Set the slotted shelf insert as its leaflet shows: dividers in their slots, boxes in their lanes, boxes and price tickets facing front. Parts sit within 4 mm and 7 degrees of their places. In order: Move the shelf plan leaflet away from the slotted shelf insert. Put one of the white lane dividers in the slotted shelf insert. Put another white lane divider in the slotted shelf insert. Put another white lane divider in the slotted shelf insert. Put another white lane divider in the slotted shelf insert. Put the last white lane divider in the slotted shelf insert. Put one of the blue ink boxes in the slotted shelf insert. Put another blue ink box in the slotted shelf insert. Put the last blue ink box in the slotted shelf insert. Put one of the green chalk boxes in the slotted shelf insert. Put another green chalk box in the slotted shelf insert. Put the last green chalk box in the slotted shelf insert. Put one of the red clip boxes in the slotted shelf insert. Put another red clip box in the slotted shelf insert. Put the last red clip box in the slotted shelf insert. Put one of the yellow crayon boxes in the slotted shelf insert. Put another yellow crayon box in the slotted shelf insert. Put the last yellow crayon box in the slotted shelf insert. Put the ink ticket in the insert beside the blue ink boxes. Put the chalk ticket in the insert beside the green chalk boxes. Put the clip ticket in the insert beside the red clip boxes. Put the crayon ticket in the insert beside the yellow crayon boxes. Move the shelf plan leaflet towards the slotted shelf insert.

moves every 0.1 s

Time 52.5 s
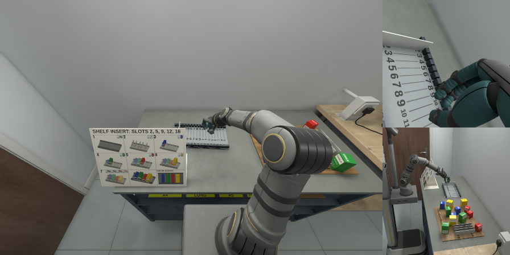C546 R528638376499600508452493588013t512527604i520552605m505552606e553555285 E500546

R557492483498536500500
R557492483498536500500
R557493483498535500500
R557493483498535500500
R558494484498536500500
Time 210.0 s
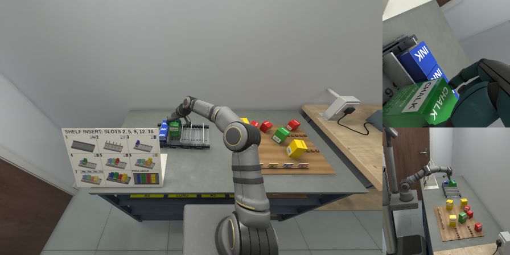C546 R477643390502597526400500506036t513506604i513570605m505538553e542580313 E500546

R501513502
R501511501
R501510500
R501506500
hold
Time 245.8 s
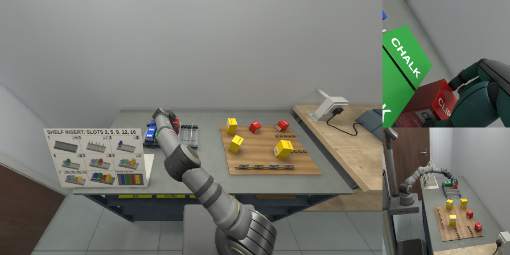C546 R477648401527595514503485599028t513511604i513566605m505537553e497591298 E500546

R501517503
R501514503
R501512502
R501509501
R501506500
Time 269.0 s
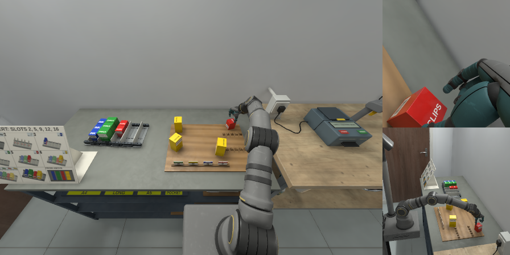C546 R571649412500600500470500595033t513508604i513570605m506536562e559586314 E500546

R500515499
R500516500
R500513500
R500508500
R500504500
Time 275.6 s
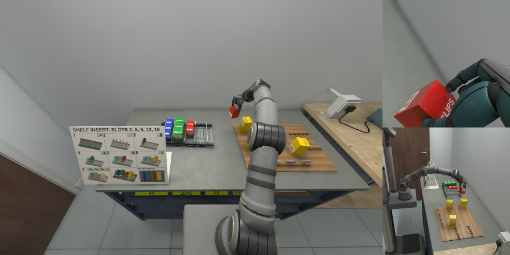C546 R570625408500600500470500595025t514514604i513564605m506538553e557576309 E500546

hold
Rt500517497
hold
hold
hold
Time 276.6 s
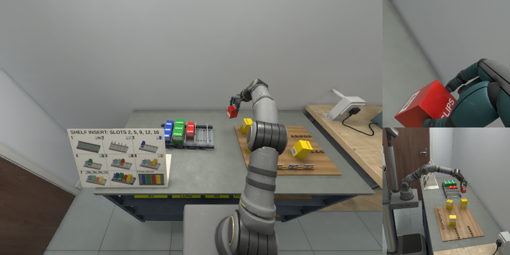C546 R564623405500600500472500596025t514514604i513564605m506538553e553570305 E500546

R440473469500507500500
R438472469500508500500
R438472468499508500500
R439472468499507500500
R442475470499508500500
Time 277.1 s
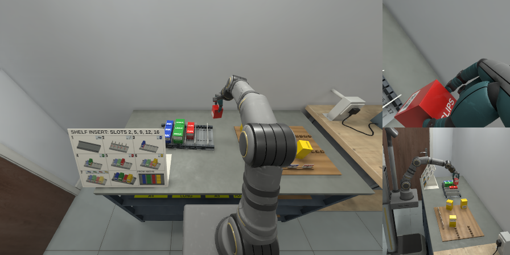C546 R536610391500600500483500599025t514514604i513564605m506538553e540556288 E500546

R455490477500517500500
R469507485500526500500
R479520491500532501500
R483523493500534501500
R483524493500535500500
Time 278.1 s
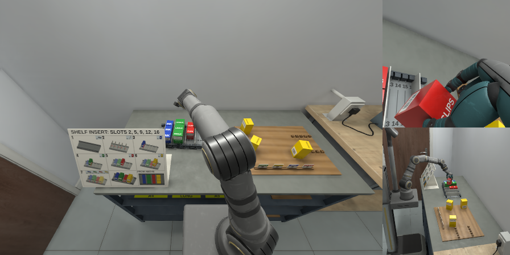C546 R513624380500600500569500572025t514514604i513564605m506538553e520559286 E500546

R483524492500535500500
R483524492500535500500
R483523492500534500500
R484523492500534500500
R484524493500534500500
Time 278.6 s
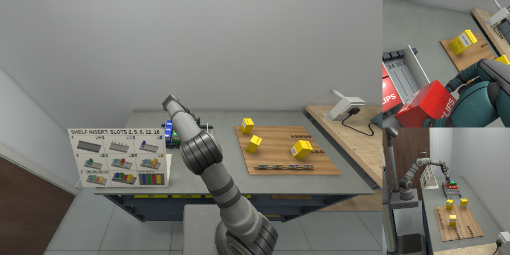C546 R505634376500600500597500526025t514514604i513564605m506538553e509572295 E500546

R485523493500532500500
R490515495499522500500
R496507497
R500501499500503501500
hold
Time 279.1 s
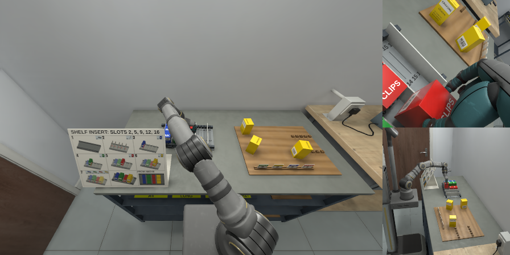C546 R501641374500600500600500495025t514514604i513564605m506538553e505583301 E500546

hold
R501487500
R501477500
R501478500
hold
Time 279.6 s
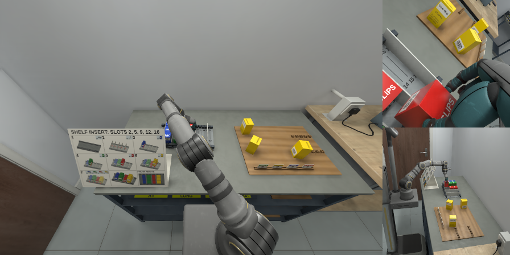C546 R501635374500600500600500495025t514514604i513564605m506538553e506581301 E500546

R501496501
hold
hold
hold
B502500500
Rt499517497 B503500500
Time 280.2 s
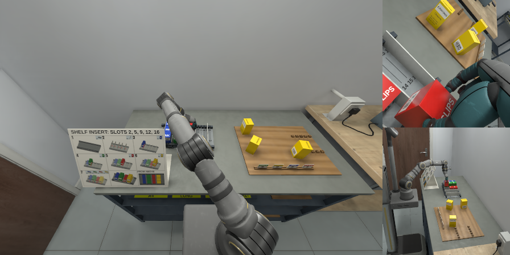C546 R501634374500600500600500495025t514514604i513564605m506538553e506582302 E500546

B503500500
hold
hold
hold
R501511498t502517497
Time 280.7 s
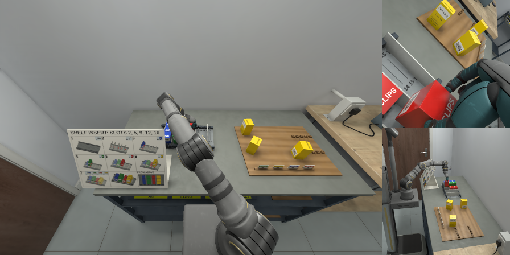C546 R501634374500600500600500495025t512514604i513564605m506538553e506582301 E500546

R501521496499499499500
R500519496
R500509498
hold
hold
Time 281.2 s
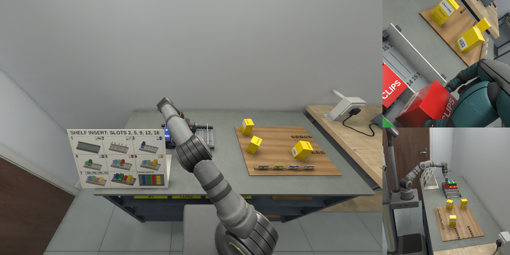C546 R500640373501600499600499496025t512514604i513564605m506538553e505582301 E500546

hold
hold
hold
R502499500t503517497
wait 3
R501488501
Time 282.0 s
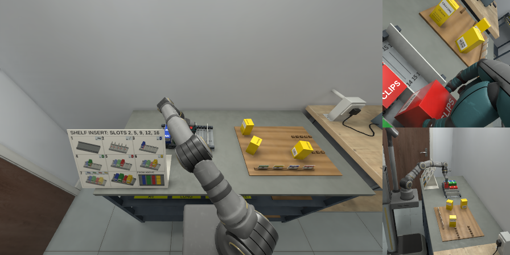C546 R501640373501600499600499496025t514513605i513564605m506538553e505582301 E500546

R502477500
R502478500
hold
hold
hold
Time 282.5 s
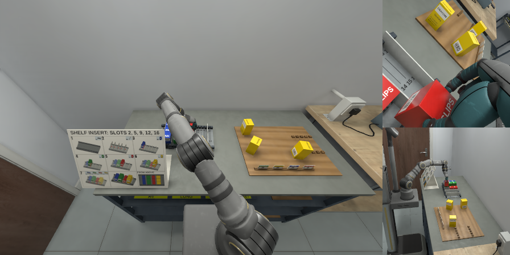C546 R501634373501600499600499496025t514513605i513564605m506538553e506581300 E500546

hold
B495500500
B489500500
B488500500
hold
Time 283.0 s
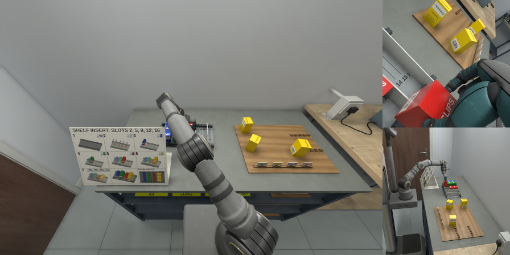C546 R501634373501600499600499496025t514513605i513564605m506538553e506581302 E500546

hold
hold
R499494504500487500500
R497487506500473500500
R495482507500464500500
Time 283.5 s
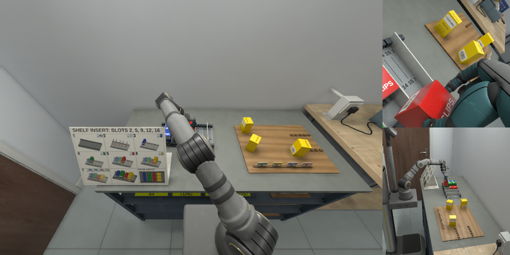C546 R500632375501600499599499516025t514513605i513564605m506538553e506578298 E500546

R493482507500462501500
R491482507500462501500
R489482506501462501500
R488482505501462500500
R486482503501462500500
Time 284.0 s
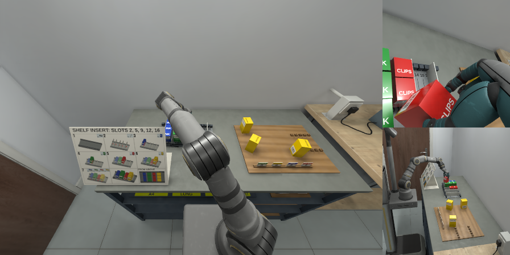C546 R495624378501600500572499569025t514513605i513564605m506538553e511566289 E500546

R484482501500462500500
R484482500500463501500
R483482498500463501500
R483482496500463501500
R482482494500462501500
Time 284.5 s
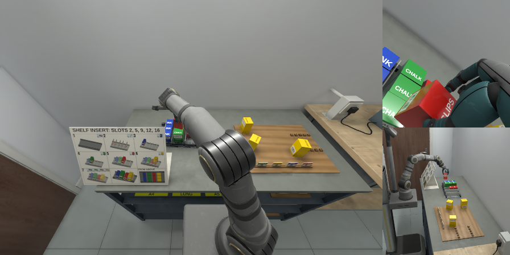C546 R487617377500600500527500596025t514513605i513564605m506538553e520558283 E500546

R482482492500462500500
R483482490500462500500
R483482488500462500500
R484482486500462501500
R487484486500467501500
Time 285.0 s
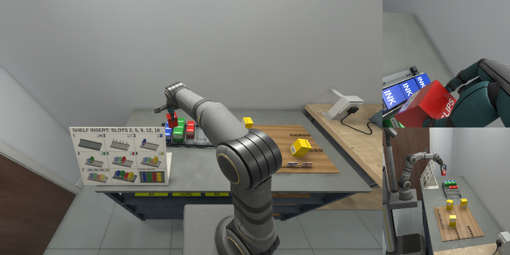C546 R478608371500600501463500593025t514513605i513564605m506538553e528554280 E500546

R501496493499489501500
R518509503499514500500
R529519509499531500500
R532520511500537500500
R533520510501538500500
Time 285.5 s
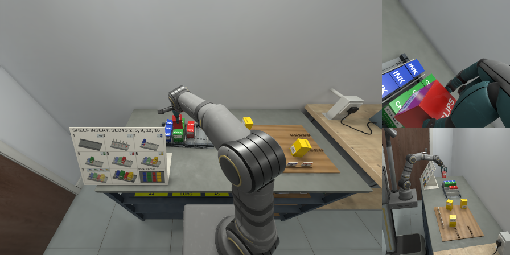C546 R487613373500600500489500599025t514513605i513564605m506538553e529553279 E500546

R532521509501539500500
R531521507500539499500
R529521506500539499500
R526520505500539499500
R523520504501538499500
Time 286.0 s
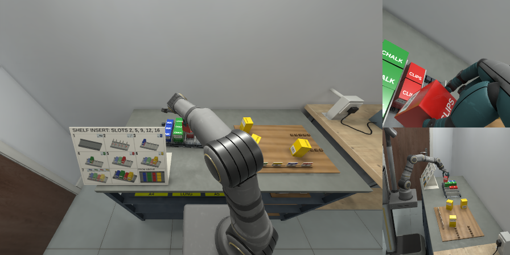C546 R500623376500600500548500588025t514513605i513564605m506538553e523556282 E500546

R519520503501538499500
R516521502500538499500
R512521501500538500500t500517497
R508521501500538500500
R502521501500538500500
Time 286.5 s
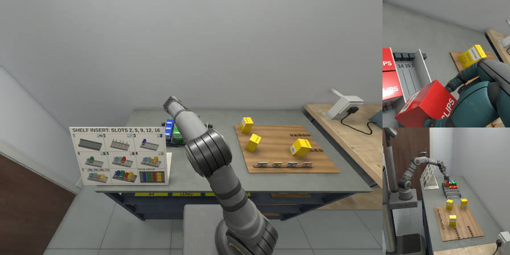C546 R505633376501600500589499545025t513513604i513564605m506538553e513566290 E500546

R496521502500538499500
R490520504500538499500
R487519504500536500500
R490514503500524500500
hold
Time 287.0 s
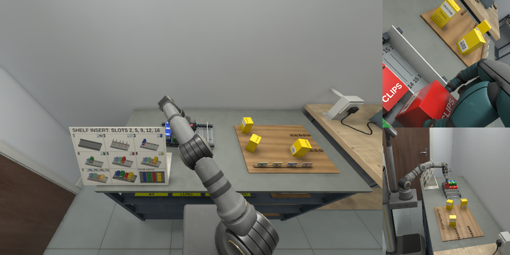C546 R501641378502600500600498496025t513514604i513564605m506538553e507586304 E500546

hold
hold
R501499500499500501500
hold
hold
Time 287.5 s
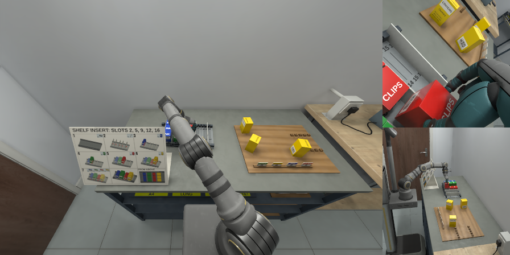C546 R501641378501600499600499495025t513514604i513564605m506538553e507588306 E500546

R501499500500500500500
R501500500
R503504501501501500500
R505510503
R505514504
R503516505500501500500
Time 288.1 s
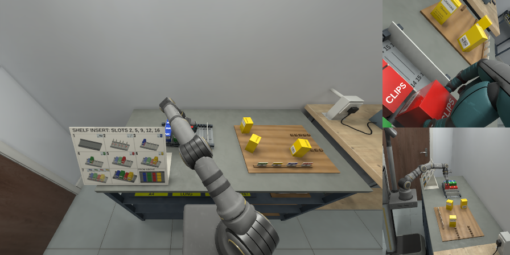C546 R502645379501600500600499494025t513514604i513564605m506538553e507589306 E500546

R501514505
R501511505
R501507504
R501506502t502517497
R501509501
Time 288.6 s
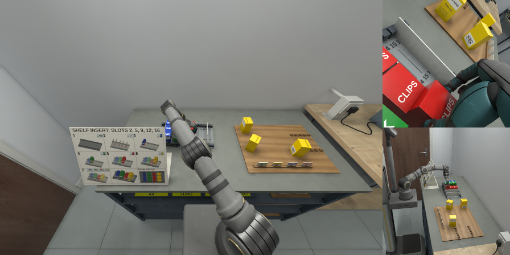C546 R502649380501600500600499493025t513514604i513564605m506538553e507594309 E500546

R501513500
R501515500
R500513499
R499508499
R500504499
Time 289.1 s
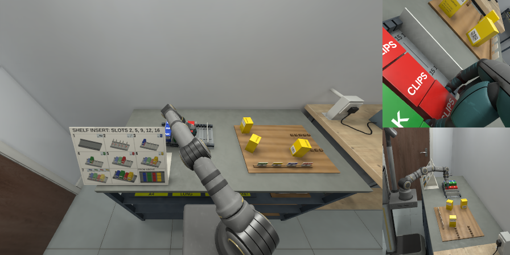C546 R502655380501600500600499493025t513514604i513564605m506538553e507596309 E500546

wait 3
R501499500
R500498500
R500497500500499500500
R500497499
R500499499500499500500
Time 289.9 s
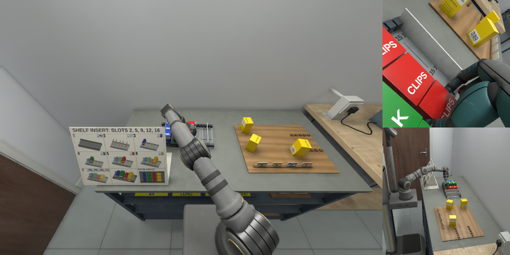C546 R501654380501600500600499494025t513514604i513564605m506538553e506595308 E500546

R501501500499499500500
R501502500
hold
hold
R501500500t501513498i500487498
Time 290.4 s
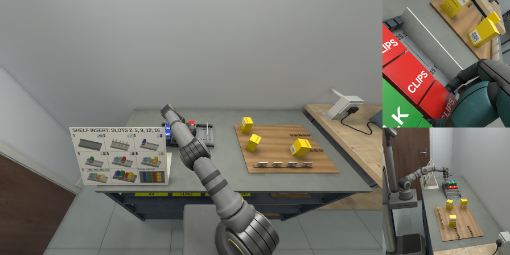C546 R501655380501600499600499495025t513514604i513564605m506538553e506596309 E500546

R502500500t500504500i500496500
Rt500499500i500501500
Rt500499500i501501500
Rt500498500i501502500
Rt500499500
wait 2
R501482500
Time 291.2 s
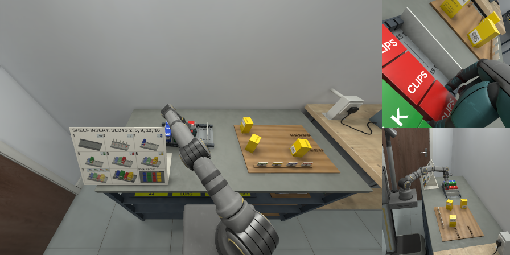C546 R501655380501600499600499495029t513511605i514567606m506538553e506595309 E500546

R503466500500498500500
R514458498501490500500
R527463496500480500500m500499503
R539474494500471500500i499500500m500500505
R546484492500465500500t499501500m500500506
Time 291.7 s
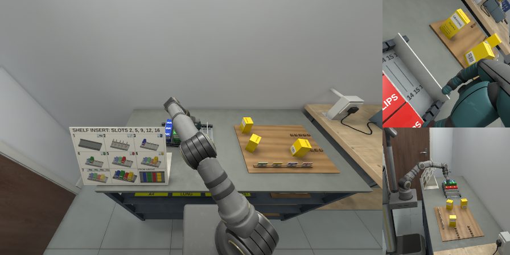C546 R509640379501600500599499515029t513511605i514567606m506537555e509578300 E500546

R548491492500462500500m500500505
R549494491500461500500m500500504
R549496492500462500500m500499503
R549497491500462500500
R549498492500462500500
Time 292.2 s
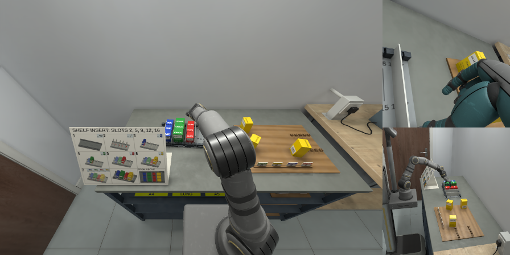C546 R531638376501600500573499569028t513512605i513567606m506536562e524558285 E500546

R548498492500462501500m500500501
R545498493500465501500
R542498494500467500500
R539498495500469500500
R538499495500471500500
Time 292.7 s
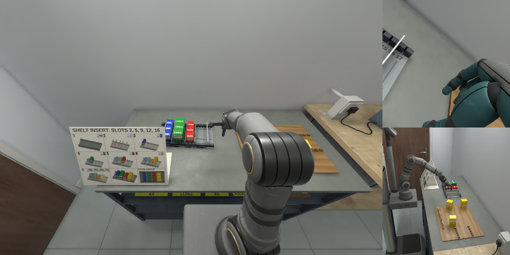C546 R550637373500600500526500596028t512512605i513567606m506536562e540552278 E500546

R537498495500472500500
R539499495500470500500
R542499495500467500500
R546499495501464500500
R548499494501462501500
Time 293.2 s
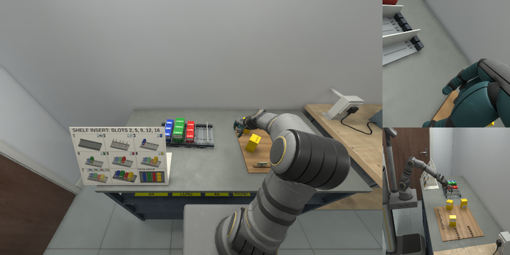C546 R568637370501600500479500598028t512512605i513567606m506536562e555553280 E500546

R549501493501461501500
R549503493500461500500
R547505493500463500500
R544508494500465500500
R533508495500474500500
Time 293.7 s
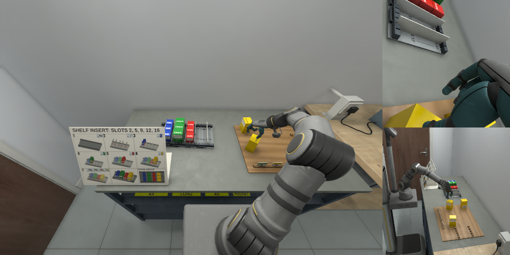C546 R589638367500600501428499569028t512512605i513567606m506536562e572564289 E500546

R518505497
hold
hold
hold
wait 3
R499500499
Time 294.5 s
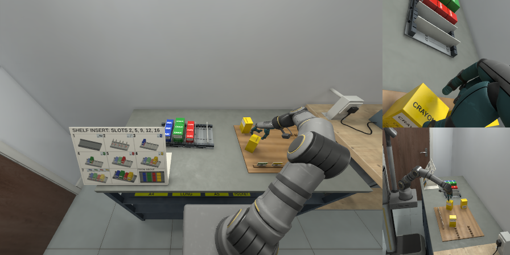C546 R594639366500600501420499560028t512512605i513567606m506536562e576568291 E500546

hold
R499500500
hold
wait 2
R499500501t500497500i500503500
R499500501499500500500t500494500i500506500
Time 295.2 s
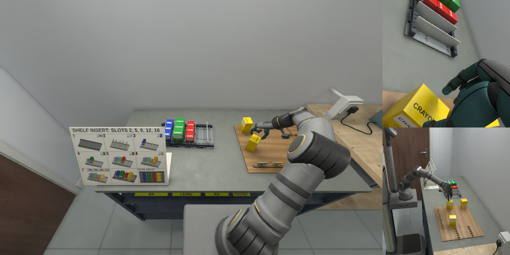C546 R593639366500600501420499560028t512511605i513568606m506536562e576568291 E500546

R499503501t500495500i500505500
R499506501
R500512501
R500515501
R500516500
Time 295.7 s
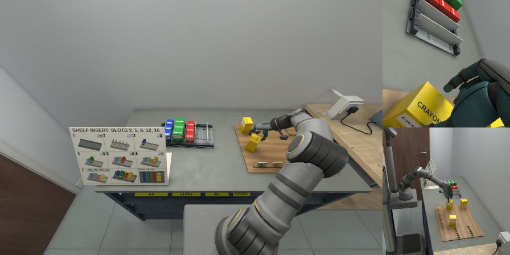C546 R593643367500600500420500560035t512507605i513572606m506536562e577569292 E500546

R500513500
R500509500
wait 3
Rt500503500i500499500
Rt500505500i500497500
hold
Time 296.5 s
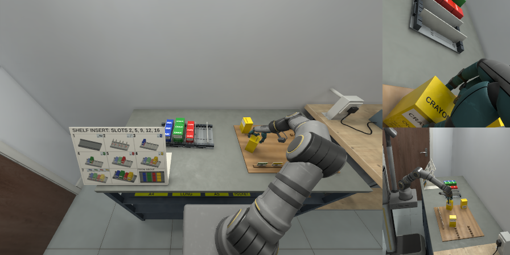C546 R593647367500600500420500560031t512509605i513571606m506536562e577571292 E500546

Rt500504500i500496500
Rt500504500i500496500
Rt500499500i500496500
Rt500505500i500496500m500500499
Rt501511499i501490499m500500498
Rt501518497i501485497m500500497
Rm500500497
Rt501518497i501483497m500500497
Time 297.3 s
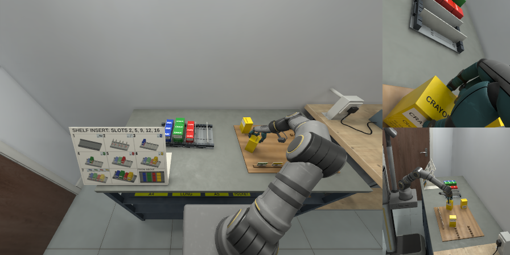C546 R593647367500600500420500560027t513512605i512567605m506536560e577571292 E500546

Rm500500497
hold
Rm500500497
R498497500
R493486503500502500500
R484474508500506500500m500500498
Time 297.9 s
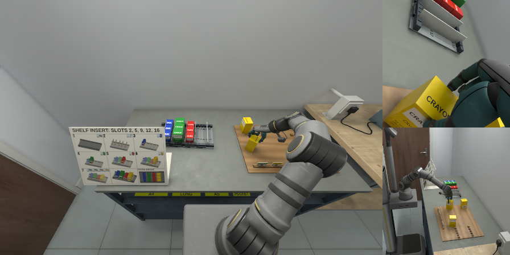C546 R592646367500600500420500560027t513513605i512567605m506536555e577570292 E500546

R465469517500513500500
R447472526500520500500
R435478532500524500500m500501499
R430483534500526500500
R429487534500527500500
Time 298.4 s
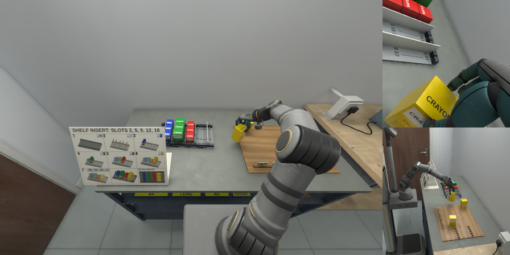C546 R570635378500600499441501581027t513513605i512567605m506537553e563561290 E500546

R429490534501527500500
R429492535501527500500
R429493535501527500500
R429495535501527500500
R432497534501526500500
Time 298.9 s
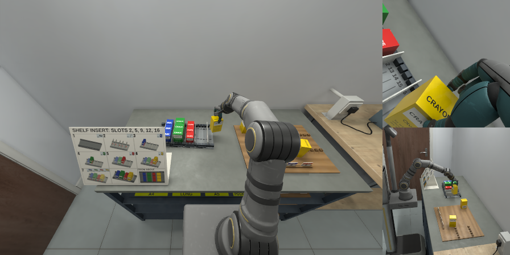C546 R538631393499600499480501598027t513513605i512567605m506537553e544560294 E500546

R442502529501522500500
R455505523501517499500t500517497
R474505513501510499500
R489502506
hold
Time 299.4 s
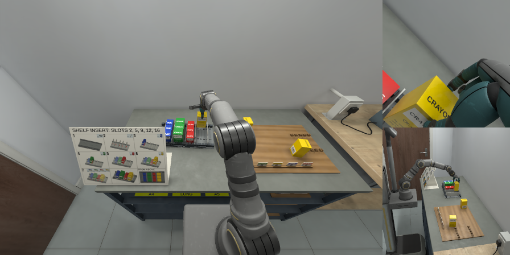C546 R519633402500600500503500600027t512513605i512567605m506537553e530566300 E500546

hold
hold
hold
hold
R503499500
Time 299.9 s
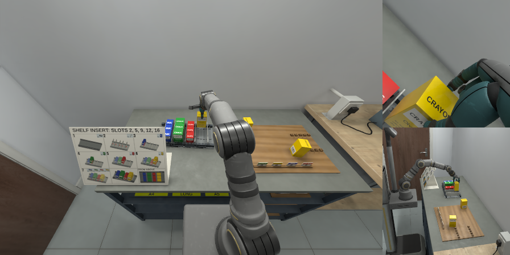C546 R519633403500600500503500600027t512513605i512567605m506537553e529566300 E500546

hold
hold
hold
R501505498500501501500
R500511497499502502500
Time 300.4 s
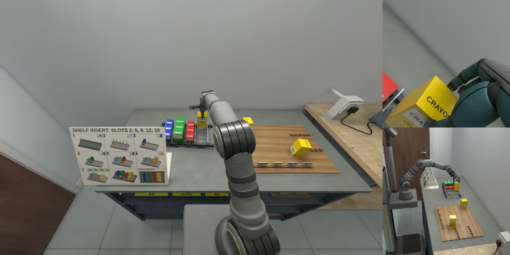C546 R520633402500600500504500600027t512513605i512567605m506537553e530566300 E500546

R500517498
R500519501
R501520503
R501519504
R501516503
